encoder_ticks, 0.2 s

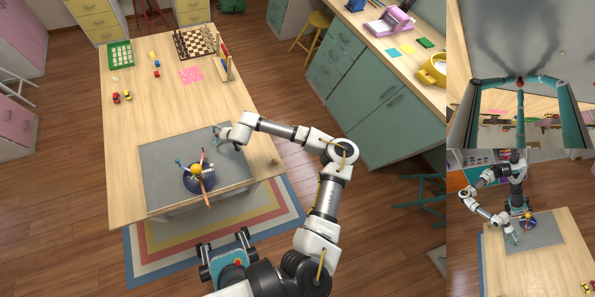R joints 112 49 -105 96 -105 48 153, 748 -140 30, 55 22 -81, 5 95 29, 30, tips 0 -21 199, 18 10 199, -19 11 199. Torso joints 156. Base. Camera 263 -26 927, 40 -12 -91, -31 -95 -1
3327,2606,856,3139,849,2595,3783,30,0,-21,199,18,10,199,-19,11,199,156,0,0,2048

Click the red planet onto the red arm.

3326,2605,856,3138,849,2594,3782,29,0,-19,200,17,9,200,-17,10,199,155,0,0,2048
